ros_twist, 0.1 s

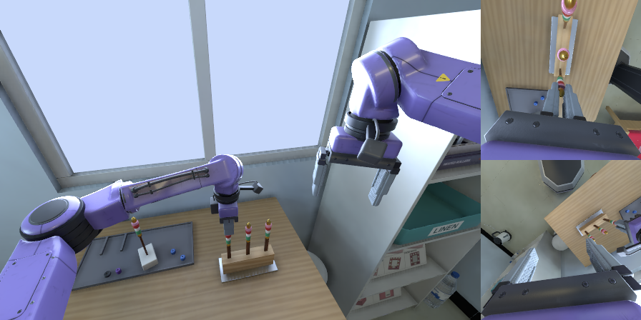R 478 -100 448, 0 0 -100, 0 100 0, 94. L 530 157 215, 0 -1 -100, -93 -37 0, 13. Base. Camera 138 22 699, 83 21 -51, 24 -97 0

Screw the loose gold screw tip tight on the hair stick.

right_twist: {linear: {x: 0.000, y: 0.000, z: 0.000}, angular: {x: 0.00, y: 0.00, z: 0.00}}
right_gripper: {position: 0.094}
left_twist: {linear: {x: 0.000, y: 0.000, z: 0.000}, angular: {x: 0.00, y: 0.00, z: 1.02}}
left_gripper: {position: 0.028}
cmd_vel: {linear: {x: 0.000, y: 0.000}, angular: {z: 0.00}}
